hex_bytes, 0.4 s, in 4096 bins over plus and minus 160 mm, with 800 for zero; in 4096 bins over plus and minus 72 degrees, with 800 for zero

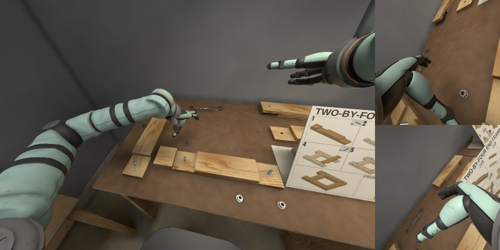R 219 123 288, -46 41 79, 86 42 29, 81, tips 13 -10 103, 18 89 104, 3 90 105. L -15 399 380, 1 100 0, -69 1 -72, 81, tips 13 31 89, 18 -110 90, 4 -111 91. Base. Camera 506, -2 71 71, 100 3 0

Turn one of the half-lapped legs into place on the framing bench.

8007FD8048008008000008008008008008008008008008009828407758C780175E0007F77E98157F981A8147FF825822800800800
